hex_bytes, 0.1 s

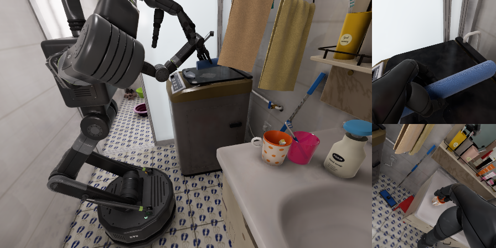R -46 54 590, 0 100 0, 99 0 16, 96, tips 15 -12 123, 21 106 124, 4 106 125, -13 107 122, -28 104 102. L 154 269 1290, 49 87 8, 15 1 -99, 33, tips 16 -21 124, 21 -69 125, 4 -70 125, -13 -69 121, -28 -74 109. Camera 1251, -4 52 85, 100 8 0

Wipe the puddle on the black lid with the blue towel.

8008008008008008000008008008008008008008008008008008008008008008007C991781F7E17F8830CED8008008008008008008008008008008008007FF814800
